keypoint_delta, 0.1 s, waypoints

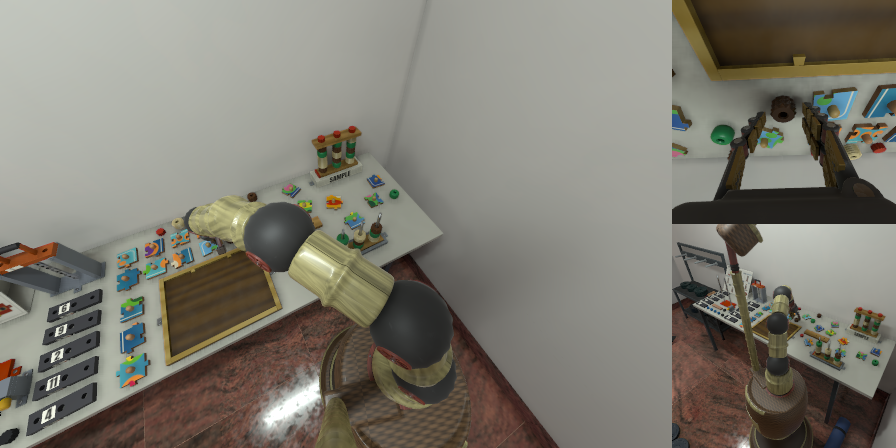R -434 782 467, -19 91 37, -89 0 -46, 60. Base. Head -9 56. Camera 827, 0 83 56, 100 -1 0

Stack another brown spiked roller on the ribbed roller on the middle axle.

R500514499477500491523500513 B500499500 E499500
